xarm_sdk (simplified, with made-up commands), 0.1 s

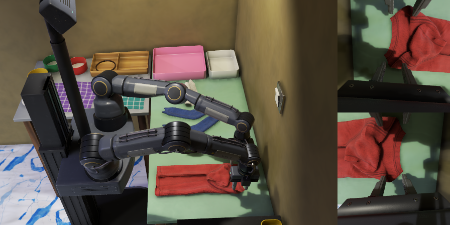R 629 -208 43, -9 8 -99, 100 1 -9, 41. L 637 -76 44, -9 -12 -99, -100 -1 9, 41. Base. Camera 391 -1149 1368, -3 73 -68, 100 -2 -6
right.set_servo_cartesian([628.8, -208.0, 43.1, -174.8, -4.9, 90.0])
right.set_gripper_position(320)
left.set_servo_cartesian([637.2, -75.6, 44.1, 175.0, -6.8, -88.9])
left.set_gripper_position(315)
base.move(0.0, 0.0, 0.0)

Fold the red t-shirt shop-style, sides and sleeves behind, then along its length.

right.set_servo_cartesian([630.0, -208.6, 44.0, -174.8, -4.9, 90.0])
left.set_servo_cartesian([636.6, -75.2, 44.1, 175.0, -6.8, -88.9])
base.move(0.0, 0.1, 0.0)
